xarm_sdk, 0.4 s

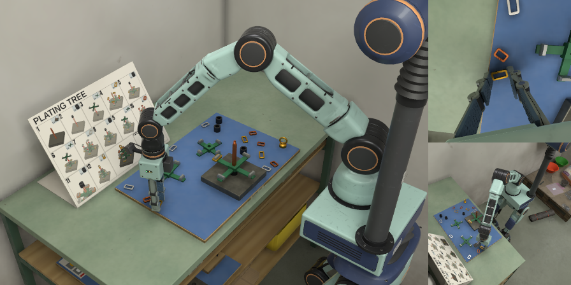R 532 234 34, 0 0 -100, 42 -91 0, 33. Base. Camera -315 1052 1156, 48 -62 -61, -79 -61 0
arm.set_servo_cartesian([532.3, 233.5, 33.8, 179.8, -0.1, 24.9])
arm.set_gripper_position(203)
base.move(0.0, 0.0, 0.0)

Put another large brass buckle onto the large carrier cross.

arm.set_servo_cartesian([524.2, 220.3, 63.9, 179.8, -0.1, 30.7])
arm.set_gripper_position(167)
base.move(0.0, -0.2, 0.0)
